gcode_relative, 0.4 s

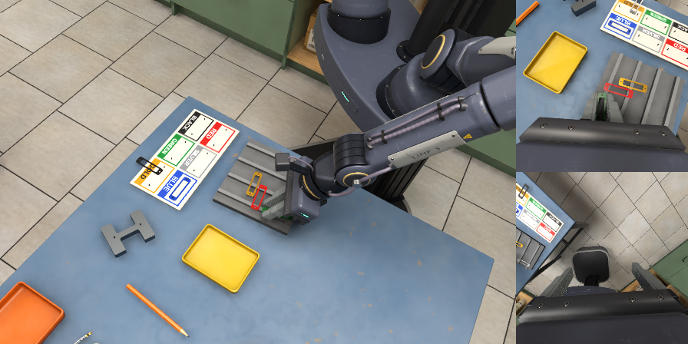R 421 -172 288, 0 0 -100, 0 -100 0, 110. L 453 299 39, 45 -22 -87, -43 -90 0, 16. Camera 701 684 811, -27 -50 -82, -94 32 11

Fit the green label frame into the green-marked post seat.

T2 G91 G1 X-0.2 Y0.0 Z9.4 A0.0 B0.0 C0.0 S13.2
